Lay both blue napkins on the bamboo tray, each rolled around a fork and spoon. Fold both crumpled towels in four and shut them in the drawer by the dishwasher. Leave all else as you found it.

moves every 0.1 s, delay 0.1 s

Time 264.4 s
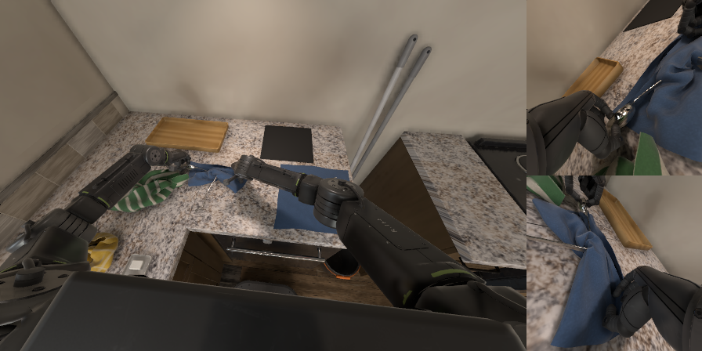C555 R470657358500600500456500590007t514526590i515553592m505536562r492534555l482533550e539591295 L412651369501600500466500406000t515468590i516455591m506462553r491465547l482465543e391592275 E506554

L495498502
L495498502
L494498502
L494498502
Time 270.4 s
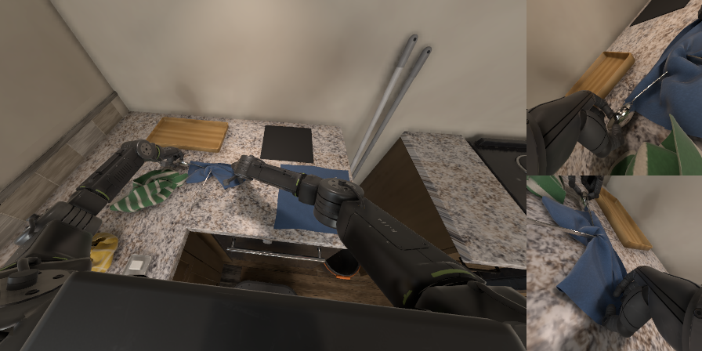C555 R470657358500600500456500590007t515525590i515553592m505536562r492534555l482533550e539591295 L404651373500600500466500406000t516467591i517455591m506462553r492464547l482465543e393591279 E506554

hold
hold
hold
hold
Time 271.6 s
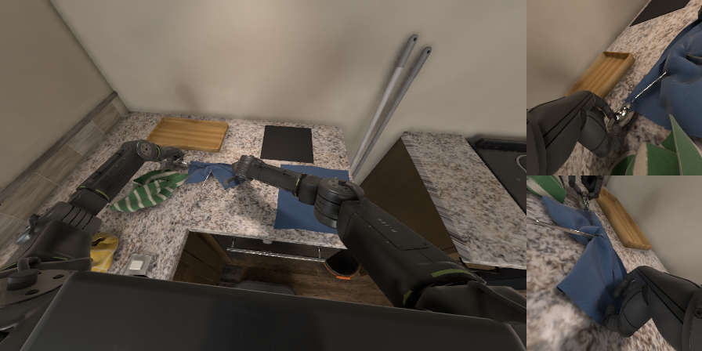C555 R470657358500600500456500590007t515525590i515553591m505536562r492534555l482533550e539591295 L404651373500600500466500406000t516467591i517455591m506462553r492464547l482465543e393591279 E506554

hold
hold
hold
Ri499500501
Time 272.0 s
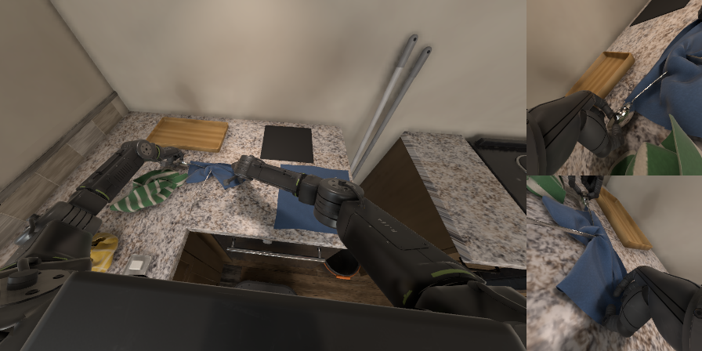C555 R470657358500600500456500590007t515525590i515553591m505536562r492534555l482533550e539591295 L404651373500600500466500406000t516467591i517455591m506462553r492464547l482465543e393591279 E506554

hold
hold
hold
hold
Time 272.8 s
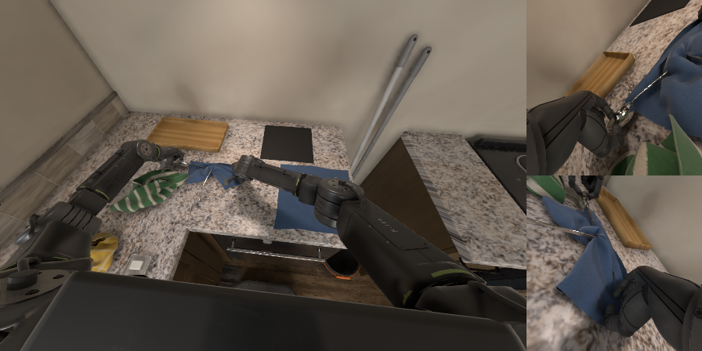C555 R470657358500600500456500590007t514526591i515553592m505536562r492534555l482533550e539591295 L404651373500600500466500406000t516467591i517455591m506462553r492464547l482465543e393591279 E506554

hold
hold
hold
L500498499
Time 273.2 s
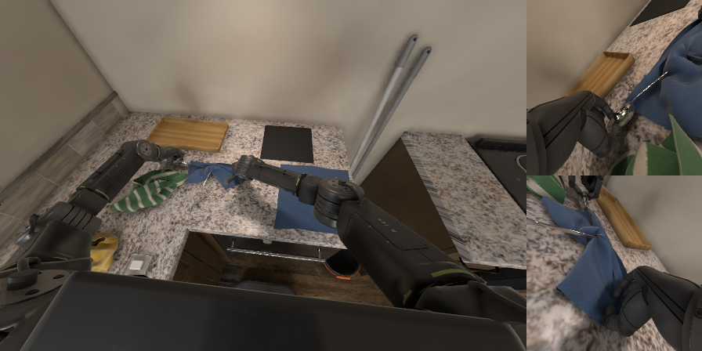C555 R470657358500600500456500590006t514526591i515553592m505536562r492534555l482533550e539591295 L404651373500600500466500406000t516467591i517455591m506462553r492464547l482465543e393591279 E506554

Rt500499500 L498498500501500500500
L496498501
L495499502
L495499502501500500500
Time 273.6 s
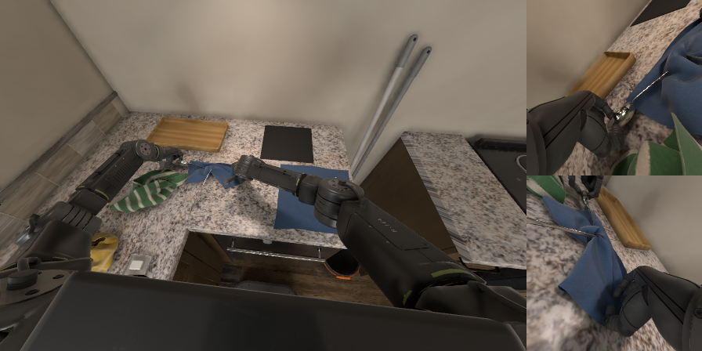C555 R470657358500600500456500590007t514526591i515553592m505536562r492534555l482533550e539591295 L403651373501600500466501406000t516467591i517455591m506462553r492464547l482465543e393591279 E506554

Ri499501501 L494499502
L494498502502499500500
L494498502
L494498502
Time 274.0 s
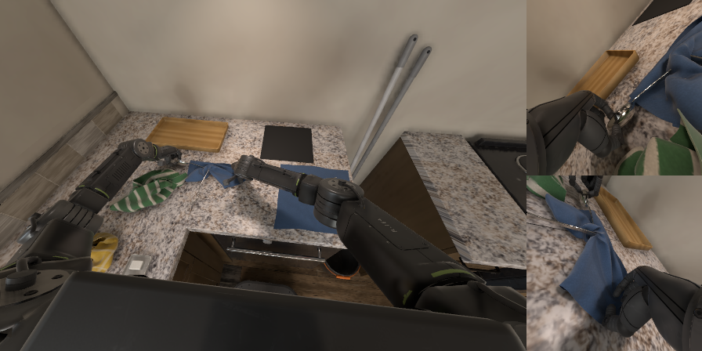C555 R470657358500600500456500590007t514525591i515553592m505536562r492534555l482533550e539591295 L401650374501600502466502406000t516467591i517455591m506462553r492464547l482465543e393591280 E506554

Rt501500500 L494499502501500500500
L494499502501500499500
L495498502
L495498502501499499500t501495497i500505497
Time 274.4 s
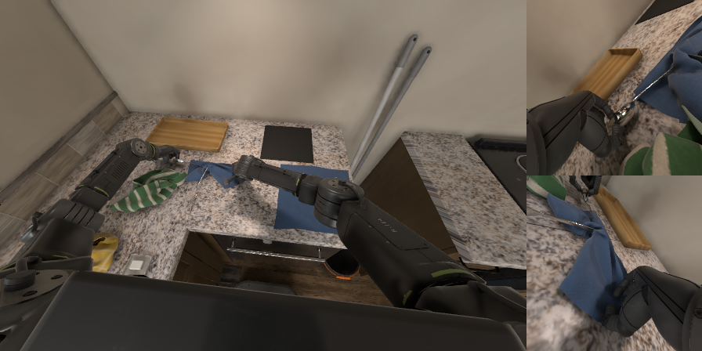C555 R470657358500600500456500590007t515525590i515554592m505536562r492534555l482533550e539591295 L398651375501600503467503406000t516467591i517455591m506462553r492464547l482465543e394591281 E506554

L495498502502499500500
L494499502
L494499502
Rt499500500 L494498502501500500500
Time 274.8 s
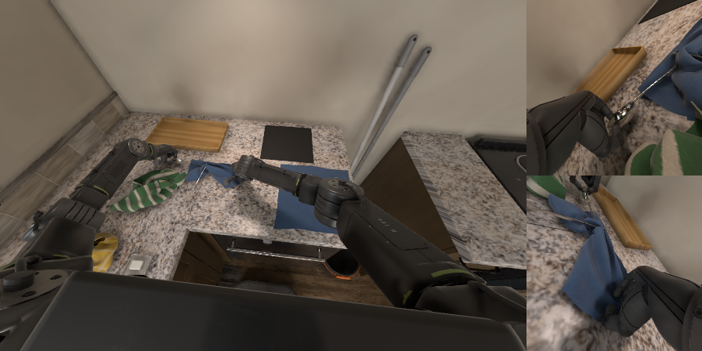C555 R470657358500600500456500590007t515526590i515553592m505536562r492534555l482533550e539591295 L396650377502600504468505406000t515468591i516455591m506462553r492464547l482465543e394591281 E506554

L494498502
L494498502501500500500
L494498502501499500500
L495498502502499500500
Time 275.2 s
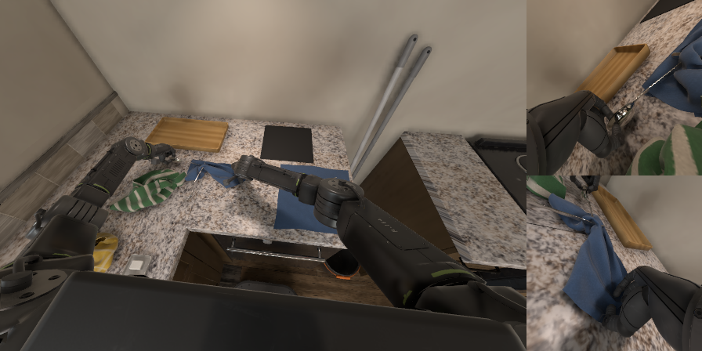C555 R470657358500600500456500590007t514526590i515553592m505536562r492534555l482533550e539591295 L394650378502600505467505406000t516468591i516455591m506462553r492464547l482465543e395590283 E506554

L495498502
L494499502
L494499502501500500500
Ri499500500 L494499502
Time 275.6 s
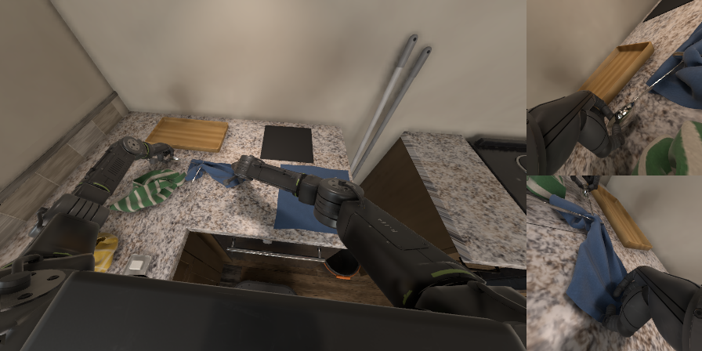C555 R470657358500600500456500590007t514526590i515554592m505536562r492534555l482533550e539591295 L392650379502600506468507405000t516468591i516455591m506462553r492464547l482465543e396590284 E506554

L496498502501499499500
Ri500499500 L497498501
L497498500501499500500
hold
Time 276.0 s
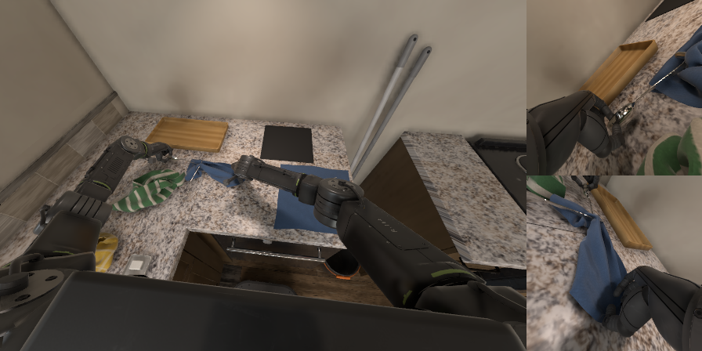C555 R470657358500600500456500590007t514526590i515554591m505536562r492534555l482533550e539591295 L390650380503600507469508405000t516468591i516455591m506462553r492464547l482465543e397590285 E506554

hold
Rt501500500
hold
hold
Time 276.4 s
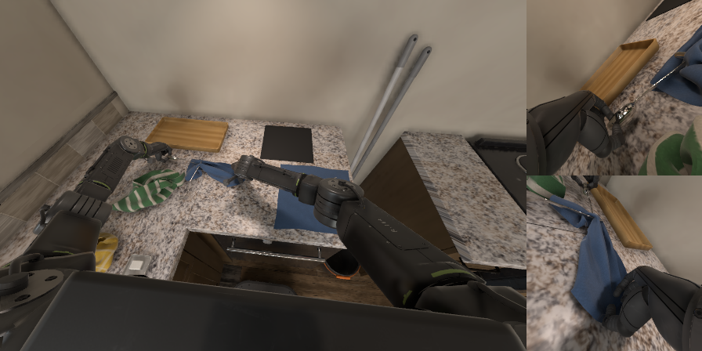C555 R470657358500600500456500590007t515526590i515553591m505536562r492534555l482533550e539591295 L390650380502600508469508405000t516468591i516455591m506462553r492464547l482465543e397590285 E506554

hold
Rt500499501i500500501
R502501498
hold
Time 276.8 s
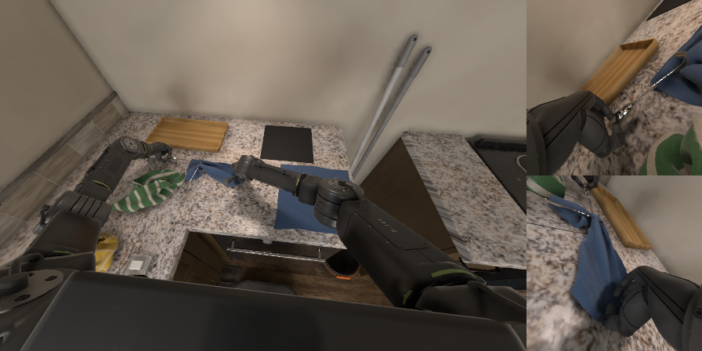C555 R470657358500600500456500590007t515526590i515553591m505536562r492534555l482533550e539591295 L390650380502600508469508405000t516468590i516455591m506462553r492464547l482465543e397590285 E506554

Rt499499501
Ri499499501
hold
hold
hold
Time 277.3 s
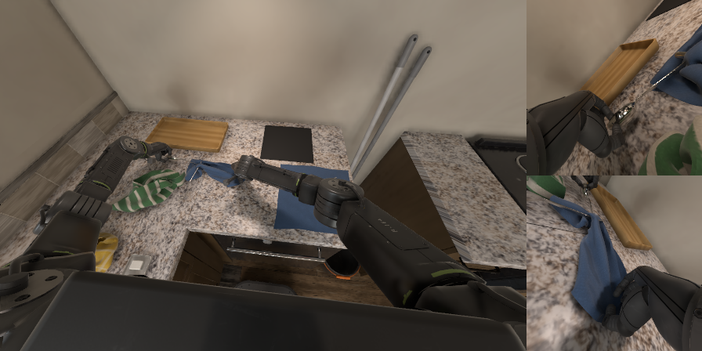C555 R470657358500600500456500590007t514526591i515553592m505536562r492534555l482533550e540591295 L390650380502600508469508405000t516468590i516455591m506462553r492464547l482465543e397590285 E506554

Rt500499500
R502501499
hold
hold
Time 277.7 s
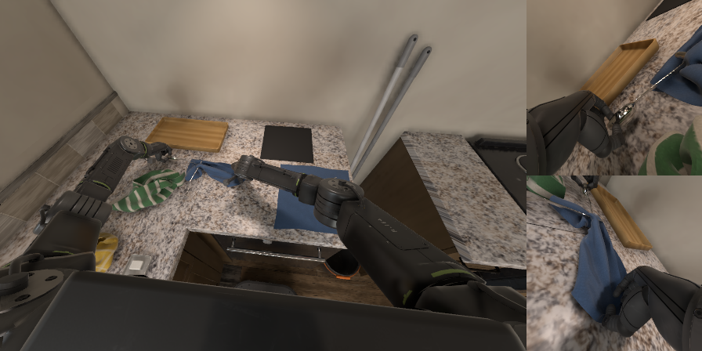C555 R470657358500600500456500590007t514525591i515553592m505536562r492534555l482533550e540591295 L390650380502600508469508405000t516468590i516455591m506462553r492464547l482465543e397590285 E506554

Lt499495497
R502501498
hold
Ri500500501
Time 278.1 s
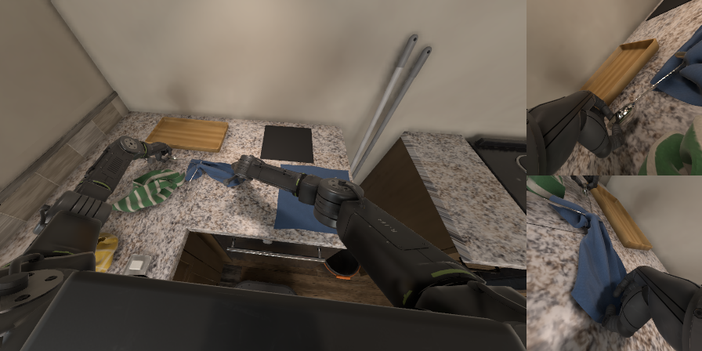C555 R470657358500600500456500590007t514525591i515553592m505536562r492534555l482533550e539590295 L390650380502600508469508405000t516468590i516455591m506462553r492464547l482465543e397590285 E506554

hold
hold
Rt500501500i499501500
hold
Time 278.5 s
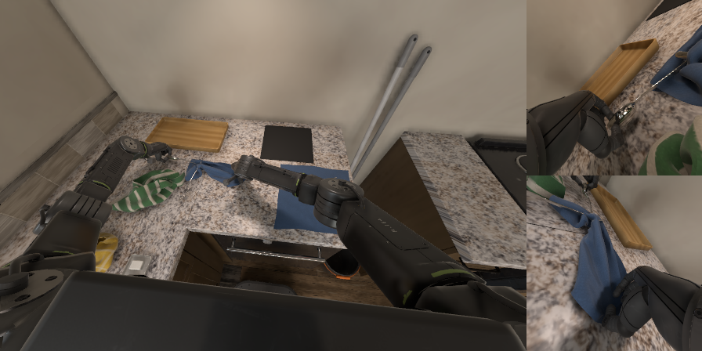C555 R470657358500600500456500590007t514525590i515553592m505536562r492534555l482533550e539591295 L390650380502600508469508405000t515468590i516455591m506462553r492464547l482465543e397590285 E506554

hold
hold
Ri499500501
Rt500499500
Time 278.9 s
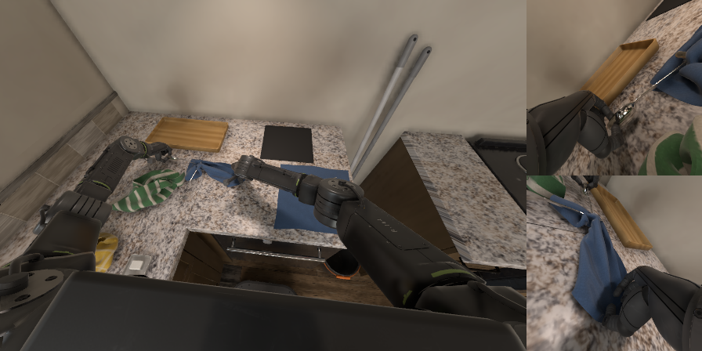C555 R470657358500600500456500590007t515526590i515554591m505536562r492534555l482533550e539591295 L390650380502600508469508405000t515468590i516455591m506462553r492464547l482465543e397590285 E506554

hold
hold
Rt500500501
Rt500500501
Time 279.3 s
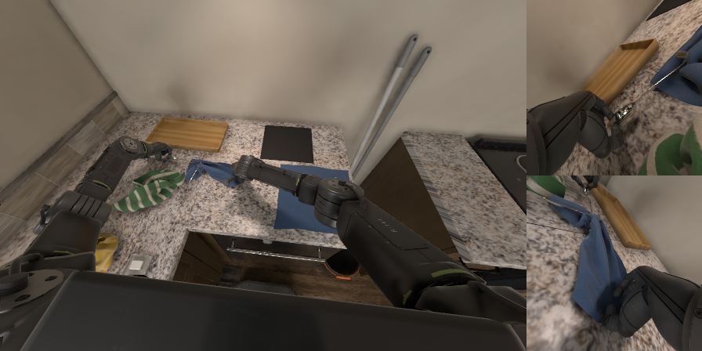C555 R470657358500600500456500590007t514525590i515553591m505536562r492534555l482533550e539591295 L390650380502600508469508405000t515468590i516455591m506462553r492464547l482465543e397590285 E506554

hold
hold
L501499499
hold
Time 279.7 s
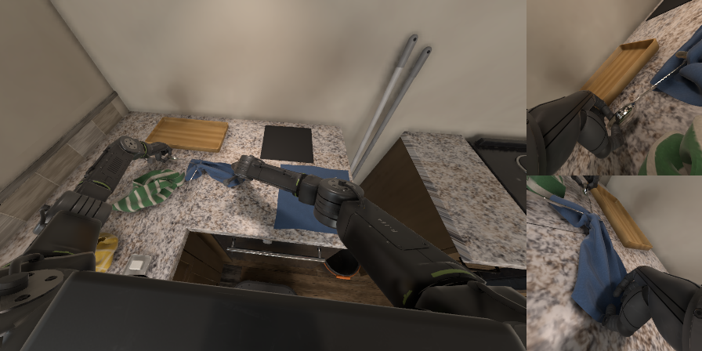C555 R470657358500600500456500590007t515526591i515553592m505536562r492534555l482533550e539591295 L390650380502600508469508405000t515468590i516455591m506462553r492464547l482465543e397590285 E506554

Rt500499500
hold
hold
hold
hold
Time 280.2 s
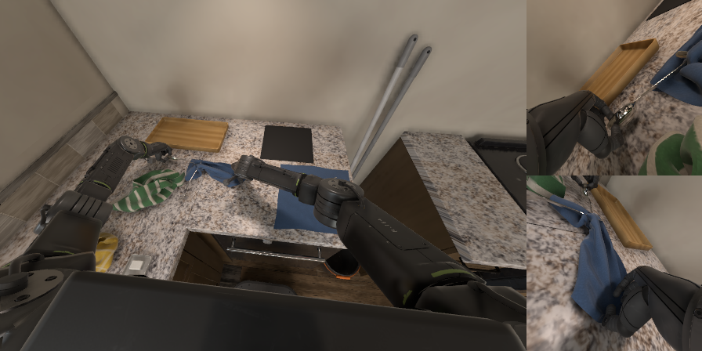C555 R470657358500600500456500590007t514525590i515553592m505536562r492534555l482533550e539591295 L390650380502600508469508405000t515468590i516455591m506462553r492464547l482465543e397590285 E506554

Ri499500501
hold
hold
hold
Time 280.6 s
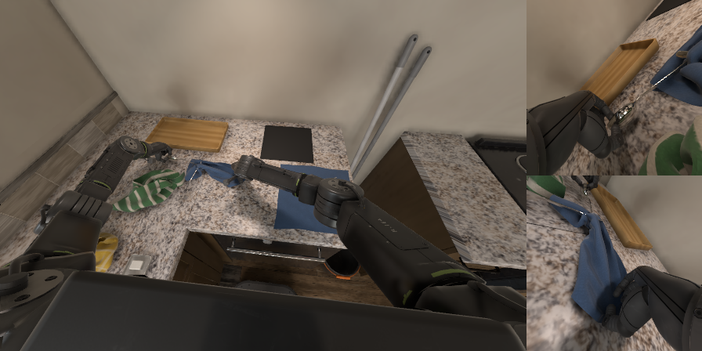C555 R470657358500600500456500590007t514525590i515553592m505536562r492534555l482533550e539591295 L390650380502600508469508405000t515468590i516455591m506462553r492464547l482465543e397590285 E506554

hold
Ri499501501
Lt501496499i501506496
hold
